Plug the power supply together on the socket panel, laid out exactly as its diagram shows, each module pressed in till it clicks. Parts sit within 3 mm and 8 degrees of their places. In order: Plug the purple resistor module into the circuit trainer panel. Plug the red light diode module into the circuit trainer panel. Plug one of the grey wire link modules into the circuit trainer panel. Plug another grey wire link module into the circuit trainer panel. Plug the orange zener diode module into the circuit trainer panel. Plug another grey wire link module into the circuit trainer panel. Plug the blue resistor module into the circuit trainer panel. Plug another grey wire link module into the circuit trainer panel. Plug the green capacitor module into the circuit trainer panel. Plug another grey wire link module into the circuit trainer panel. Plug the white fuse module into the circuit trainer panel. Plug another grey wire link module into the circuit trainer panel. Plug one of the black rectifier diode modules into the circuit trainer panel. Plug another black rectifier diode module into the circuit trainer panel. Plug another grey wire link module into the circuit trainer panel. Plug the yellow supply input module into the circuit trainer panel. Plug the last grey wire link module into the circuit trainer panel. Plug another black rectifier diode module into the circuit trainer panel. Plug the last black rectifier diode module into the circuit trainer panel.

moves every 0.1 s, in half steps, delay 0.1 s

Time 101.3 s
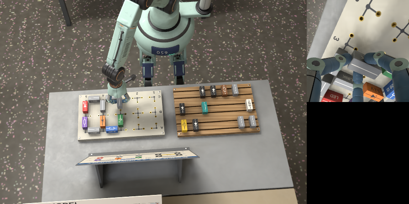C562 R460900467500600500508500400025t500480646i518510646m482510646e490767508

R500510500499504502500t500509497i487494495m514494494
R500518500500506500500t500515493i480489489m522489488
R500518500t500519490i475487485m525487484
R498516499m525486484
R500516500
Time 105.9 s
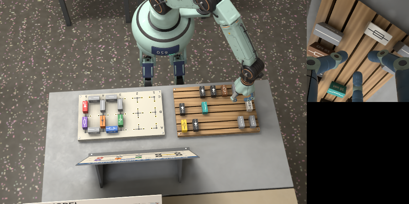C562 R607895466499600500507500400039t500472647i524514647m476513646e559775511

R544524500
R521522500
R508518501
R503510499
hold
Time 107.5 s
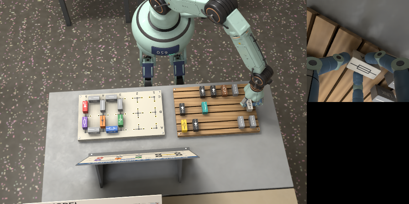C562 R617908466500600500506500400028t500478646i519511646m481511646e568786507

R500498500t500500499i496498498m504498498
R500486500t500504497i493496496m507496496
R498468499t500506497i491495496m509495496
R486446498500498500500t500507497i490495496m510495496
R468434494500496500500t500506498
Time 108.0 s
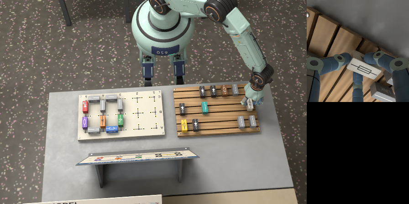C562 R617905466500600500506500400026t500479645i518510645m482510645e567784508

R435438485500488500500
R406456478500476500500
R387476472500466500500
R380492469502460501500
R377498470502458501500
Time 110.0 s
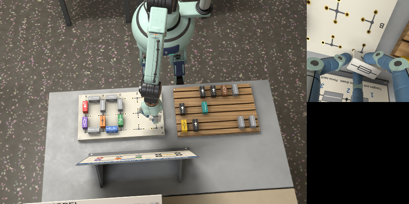C562 R497891439501600500599499487025t500479645i517509645m482510645e508769501

R397514475499474502500
R416524479499486502500i490497495
R444530486
R467532491
R486526498497500501500
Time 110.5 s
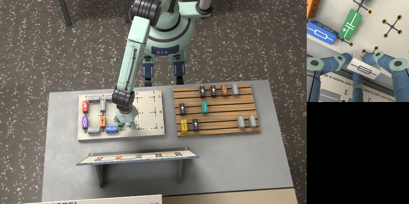C562 R471896433501600501600499507025t500479645i517510645m482510645e495779495

R494520498
R500510500
hold
hold
R500500500i491496497m511497496
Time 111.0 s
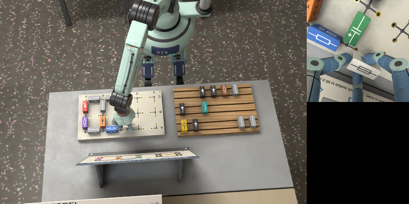C562 R469900432500600500600500507025t500479645i517510645m482510645e494781494

R500502500t500507497i488495495m513495494
R500510500t500514494i480490489m521490488
R503518499500498500500t500517492i476487485m525487485
R503520499i475487485
R502516501
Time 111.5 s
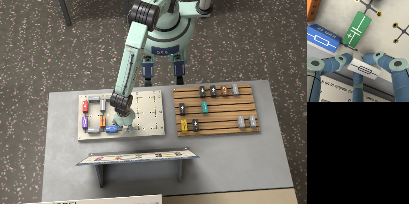C562 R470902432500600500600500508023t500481645i517510645m483510645e494782493

R500514500
R500516500i475488485
R502520501
R504528501
R506532502
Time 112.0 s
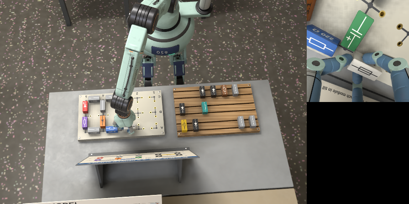C562 R470906432500600500600500508022t500482645i516508645m483509645e493784491

R508532502i476491486m525490486
R508528501t500517491i477489486m523489486
hold
hold
hold
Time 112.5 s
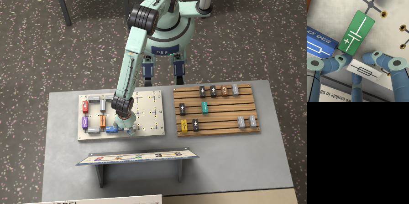C562 R470909432500600499600500508021t500481644i517506644m483507644e493786491

R502514501
R498508499t500513494i482493491m517492491
R498506499t500504499i494497498m506497498
R500504500t500499500i501500500m499500500
Rt500496500i502501500m498501500
R501502498t500496500i503501500m498501500
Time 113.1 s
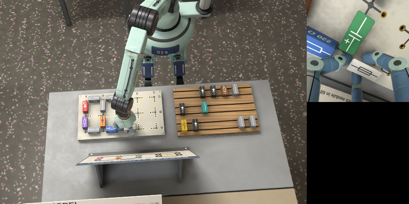C562 R470909433500600500600500508024t500479644i518507645m481508644e493786491

R501486498
R504466501t500499500m499501500
R518448510500502500500t500501500
R538440519502506501500t500499501i502503501m498502501
R572450530502516501500t500497501i503504501m497504501
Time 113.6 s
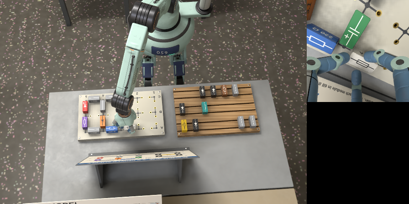C562 R471902433500600500600500507029t500476644i521508645m480509644e495781493

R598470540500528500500t500496502i503505502m497504502
R613486547500538500500i503504501
R616496550502544501500t500498501m498502501
R618500551503546499500
R614500550501546498500t500499500
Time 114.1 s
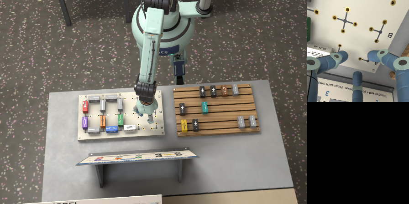C562 R501895445499600500597501475039t500472647i524514646m476513646e511767504

R614500550501546498500
R618500551500546500500
R618500551502546501500
R615500548501546498500
R615502548501546498500
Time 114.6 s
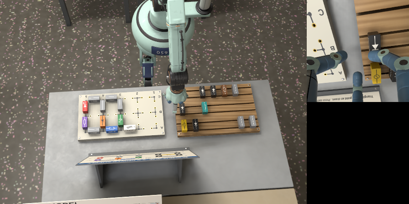C562 R533894458499600500577501436041t500472647i525514646m476514646e525762511

R614500550501546498500
R618500551501546498500
R617500549501546498500
R615502548501546498500
R617502549501546498500
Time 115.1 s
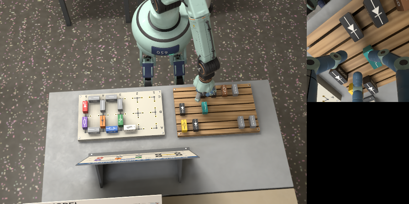C562 R565894472499600499543500410041t500472647i525514646m476514646e539761516

R617500549501544498500
R615502548501542498500
R602508542501530498500
R584516534501516498500
R562522524503508499500
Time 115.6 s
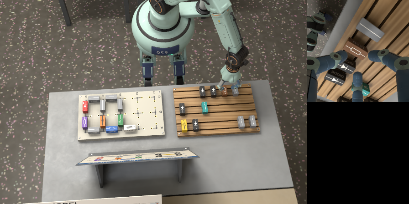C562 R594896484499600499509499400041t500472647i525514646m476514646e554765519

R541524516
R523522507
R508518502
R502512501
R500504500
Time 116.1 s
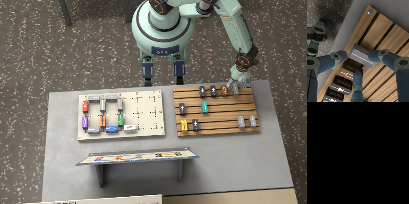C562 R602901487500600500507500400041t500472647i525514646m476514646e559770517

hold
hold
R500508500
R501518498
R501524498
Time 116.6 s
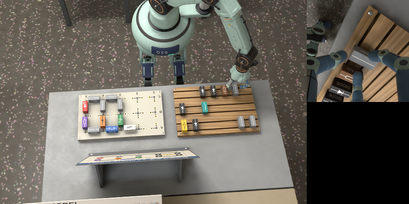C562 R602903487500600500507500400041t500472647i525514646m476514646e560770517

R500526500t500506500i495498500m504498500
R500522500t500503500i499500500m501500500
R500516500t500504498i494497498m506497498
Rt500505500i496498500m504498500
R500502500t500504501
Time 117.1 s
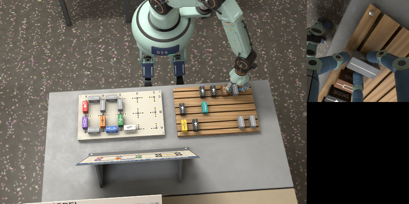C562 R602908487500600500507500400032t500476646i521512646m479512645e562774515

Ri498499501
R500498500t500499500i497498500m503498500
R500484500t500502499i499500500m501500500
R498468499t500506498i496497498m504498498
R487448500t500509497i492495496m508496496
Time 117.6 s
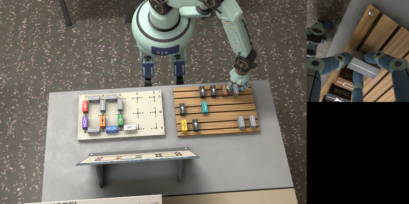C562 R602905487500600500507500400027t500479647i519511647m481511646e561771516

R470434496500496500500t500509497i489494495m511494495
R435440493500484500500i489494495
R404454490500472500500t500507497
R384474487500462500500
R378492488500456500500i490495495
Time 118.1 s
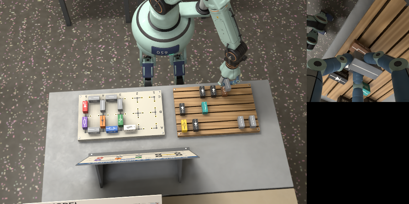C562 R586892485501600500522500402023t500482646i518510646m482510646e548761521

R378500488501454503500
R376500487501452503500
R376500487499454502500
R376502487499454502500
R376502487499454502500
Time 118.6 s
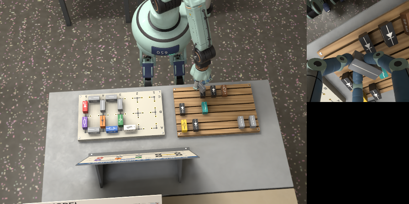C562 R549891482501600500564499423023t500482646i518510646m482510646e529754523

R374502486499452502500
R376500487499452502500
R376500487499454502500
R374500486499454502500
R377502485499454502500i489496495
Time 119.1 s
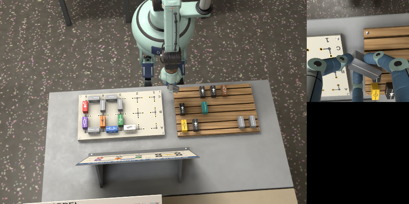C562 R515891479501600500591499458023t500482646i517510646m482510646e516753523

R377502485499452502500
R376502487499454502500
R376502487499456502500
R378506486499458502500
R393516486501470503500
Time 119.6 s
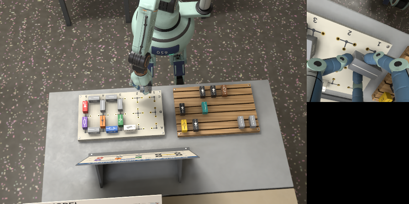C562 R485891476501600500600499495023t500482646i517511646m482510646e505756520

R413526490501484503500
R441532493499492502500t500506497m511496495
R466532495
R484528499
R494520500
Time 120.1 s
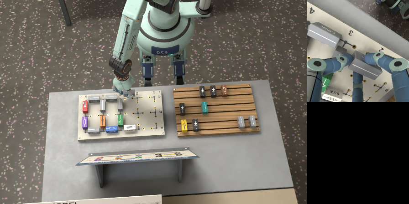C562 R467898474501600500600499507023t500482646i517511646m482510646e494762513

R498510499499500502500
hold
hold
hold
R500510500500498500500t500511495i483492491m518492491
R500518500t500518491i475487484m526488484
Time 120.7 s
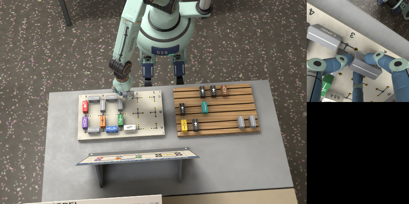C562 R467900474500600500600500507023t500482646i517511646m482510646e493764512

R498520499500498500500m526487484
R499516497i475487484
R500516500
R500516500
R502518501m526488484
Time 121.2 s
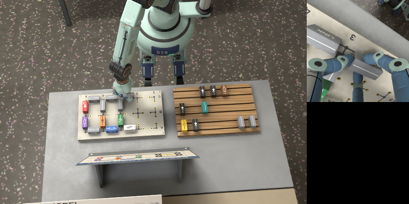C562 R466905474500600500600500509021t500483645i516510645m483510645e491767508

R504526501
R506528502
R508532502t500518490i477487486m524487486
hold
R506522500
